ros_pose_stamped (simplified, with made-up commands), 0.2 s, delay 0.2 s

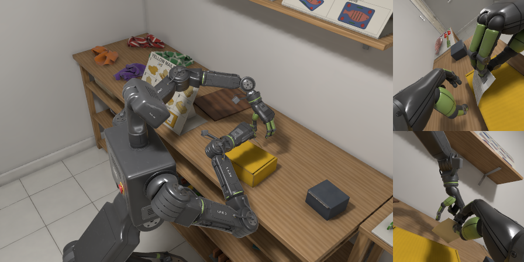R 522 67 1031, 72 22 -66, 65 11 75, 0, tips 16 40 124, 23 52 125, 7 50 124, -10 43 56, -22 42 51. L 605 97 997, 1 -3 -100, -35 94 -3, 52, tips 15 -14 124, 24 -80 125, 7 -80 125, -10 -40 66, -21 -39 60. Base. Camera -226 -966 2022, 34 71 -61, 90 -44 0
right_pose: {position: {x: 0.5217, y: 0.0673, z: 1.0309}, orientation: {x: 0.572, y: 0.708, z: 0.342, w: 0.231}}
right_gripper: {position: 0.0000}
right_thumb: {thumb_x: 0.0155, thumb_y: 0.0402, thumb_z: 0.1236}
right_index: {index_x: 0.0235, index_y: 0.0520, index_z: 0.1247}
right_middle: {middle_x: 0.0068, middle_y: 0.0499, middle_z: 0.1244}
right_ring: {ring_x: -0.0099, ring_y: 0.0428, ring_z: 0.0556}
right_little: {little_x: -0.0219, little_y: 0.0421, little_z: 0.0509}
left_pose: {position: {x: 0.6048, y: 0.0967, z: 0.9970}, orientation: {x: -0.175, y: 0.984, z: -0.015, w: 0.003}}
left_gripper: {position: 0.0519}
left_thumb: {thumb_x: 0.0147, thumb_y: -0.0135, thumb_z: 0.1242}
left_index: {index_x: 0.0241, index_y: -0.0805, index_z: 0.1253}
left_middle: {middle_x: 0.0065, middle_y: -0.0803, middle_z: 0.1250}
left_ring: {ring_x: -0.0100, ring_y: -0.0400, ring_z: 0.0659}
left_little: {little_x: -0.0212, little_y: -0.0393, little_z: 0.0595}
base: {forward: 0.0000, left: 0.0000, turn_left: 0.000}

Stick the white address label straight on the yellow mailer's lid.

right_pose: {position: {x: 0.5207, y: 0.0703, z: 1.0163}, orientation: {x: 0.506, y: 0.751, z: 0.329, w: 0.268}}
right_thumb: {thumb_x: 0.0158, thumb_y: 0.0523, thumb_z: 0.1193}
right_index: {index_x: 0.0219, index_y: 0.0454, index_z: 0.1219}
right_middle: {middle_x: 0.0057, middle_y: 0.0431, middle_z: 0.1208}
right_ring: {ring_x: -0.0100, ring_y: 0.0431, ring_z: 0.0553}
right_little: {little_x: -0.0215, little_y: 0.0421, little_z: 0.0510}
left_pose: {position: {x: 0.6048, y: 0.0964, z: 0.9968}, orientation: {x: -0.175, y: 0.984, z: -0.015, w: 0.002}}
left_gripper: {position: 0.0522}
left_thumb: {thumb_x: 0.0148, thumb_y: -0.0133, thumb_z: 0.1242}
left_index: {index_x: 0.0242, index_y: -0.0807, index_z: 0.1253}
left_middle: {middle_x: 0.0065, middle_y: -0.0805, middle_z: 0.1248}
left_ring: {ring_x: -0.0101, ring_y: -0.0400, ring_z: 0.0651}
left_little: {little_x: -0.0210, little_y: -0.0393, little_z: 0.0596}
base: {forward: 0.0000, left: -0.0001, turn_left: 0.000}
